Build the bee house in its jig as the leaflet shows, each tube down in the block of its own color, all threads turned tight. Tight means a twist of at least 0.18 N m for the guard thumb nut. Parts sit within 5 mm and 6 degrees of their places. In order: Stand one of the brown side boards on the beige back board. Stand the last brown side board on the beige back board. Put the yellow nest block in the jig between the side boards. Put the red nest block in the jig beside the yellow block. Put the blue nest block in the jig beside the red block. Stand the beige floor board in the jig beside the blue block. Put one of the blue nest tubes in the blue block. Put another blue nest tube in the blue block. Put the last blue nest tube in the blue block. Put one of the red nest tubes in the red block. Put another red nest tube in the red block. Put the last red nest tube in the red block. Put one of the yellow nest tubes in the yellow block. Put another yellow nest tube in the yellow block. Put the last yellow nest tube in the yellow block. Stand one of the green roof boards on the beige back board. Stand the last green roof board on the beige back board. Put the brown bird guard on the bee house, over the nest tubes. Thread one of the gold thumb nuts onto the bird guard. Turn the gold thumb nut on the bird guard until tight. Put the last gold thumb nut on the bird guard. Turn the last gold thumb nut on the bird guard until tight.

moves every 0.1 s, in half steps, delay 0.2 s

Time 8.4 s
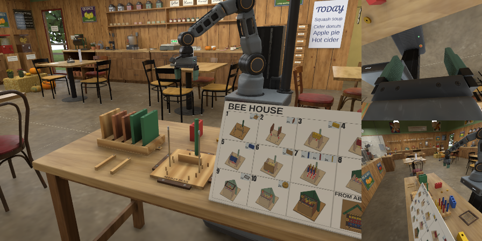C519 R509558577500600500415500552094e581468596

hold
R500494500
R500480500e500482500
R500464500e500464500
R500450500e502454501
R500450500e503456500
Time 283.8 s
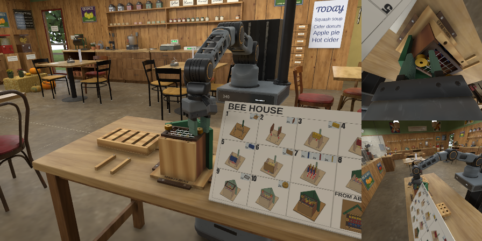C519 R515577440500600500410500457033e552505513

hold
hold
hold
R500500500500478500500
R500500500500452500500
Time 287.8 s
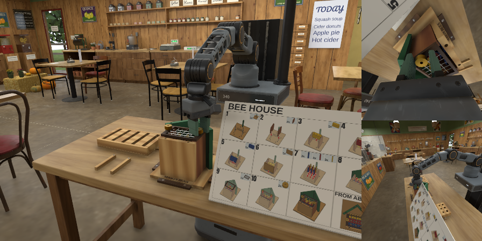C519 R516577440500600500427500432033e552505513

R500500500500388500500
R500500500500388500500
R500498500500392500483
R500500500500410500500
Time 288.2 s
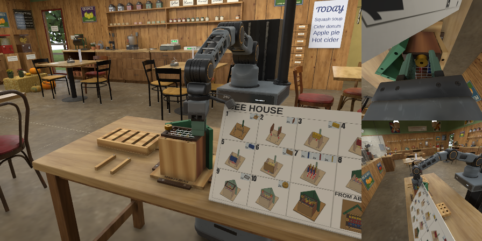C519 R516577440500600500497500400033e552505513

R500500500500436500500
R500500500500464500500
hold
hold
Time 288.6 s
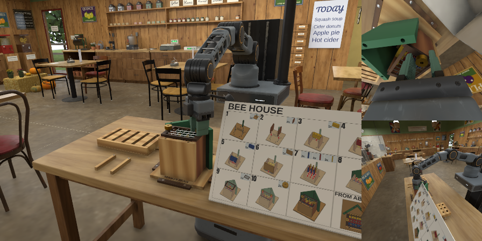C519 R516577440500600500544500410027e552505513

hold
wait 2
R500500500500522500500
R500500500500548500500
R500500500500576500500
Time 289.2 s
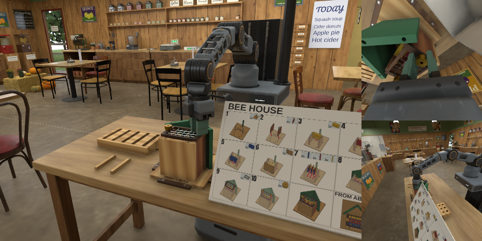C519 R516577440500600500544500410024e552505513

R500500500500598500500
R500500500500610500500
R500500500500612500500
R500500500500610500500
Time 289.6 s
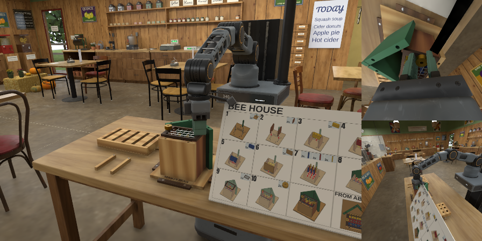C519 R516577440500600500487500401023e552505513

R500500500500608500510
R498500499500590500500
R498500499500564500500
R498500499500536500500
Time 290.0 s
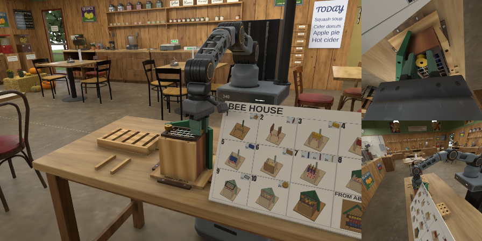C519 R516577440500600500421500438023e552505513

hold
hold
hold
hold
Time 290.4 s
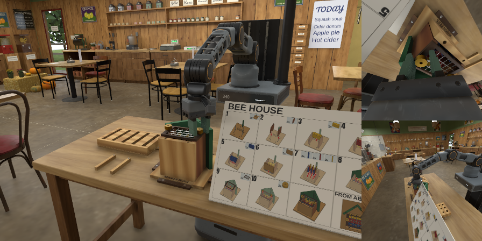C519 R516577440500600500410500457033e552506513

hold
R500500500500478500500
R500500500500452500500
R500500500500422500500
R500500500500402500500
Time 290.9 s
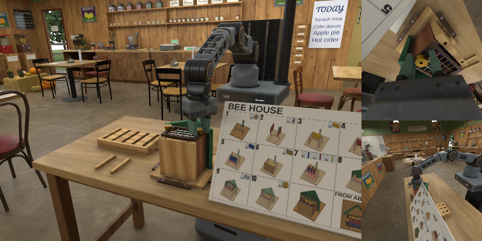C519 R516577440500600500418500443033e552506513

R500498500500392500500
R500500500500390500500
R500500500500388500500
R500500500500392500483
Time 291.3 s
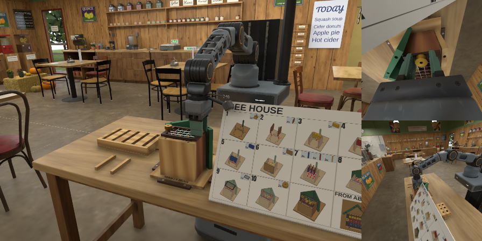C519 R516577440500600500477500403033e552505513

R500500500500410500500
R500500500500434500500
R500500500500466500500
R500500500500488500500
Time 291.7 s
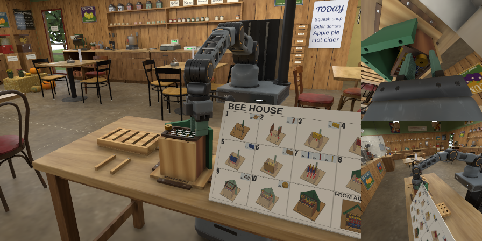C519 R516577440500600500540500409026e552505513

hold
hold
R500500500500500500492
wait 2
R500500500500522500500
R500500500500548500500
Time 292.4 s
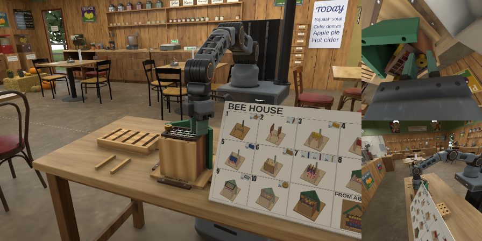C519 R516577440500600500545500411023e552505513

R500500500500578500500
R500500500500598500500
R500500500500610500500
R500500500500612500500
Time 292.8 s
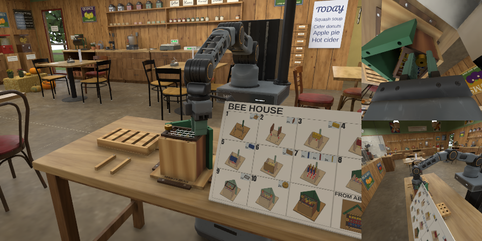C519 R516577440500600500507500400023e552505513

R500500500500612500500
R500500500500608500510
R500500500500590500500
R499500497500566500500
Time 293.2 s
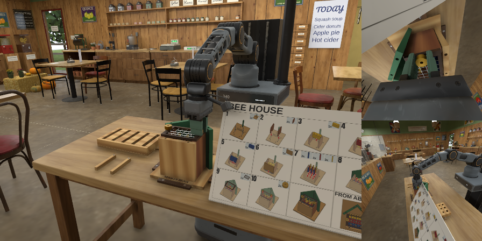C519 R516577440500600500434500425023e552505513

R499500497500536500500
R500500500
hold
hold
